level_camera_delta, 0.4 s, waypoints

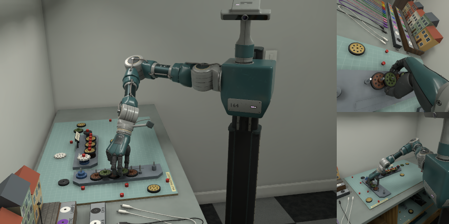R -186 655 1238, 0 100 0, -34 0 -94, 46, tips 15 14 124, 24 75 126, 6 75 125, -10 41 59, -22 41 53. Base. Camera 702, 0 32 95, 100 1 0

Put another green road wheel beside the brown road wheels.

R500490500500500500508t500497500i500506500m500506500r500500501l500500501 B500500500
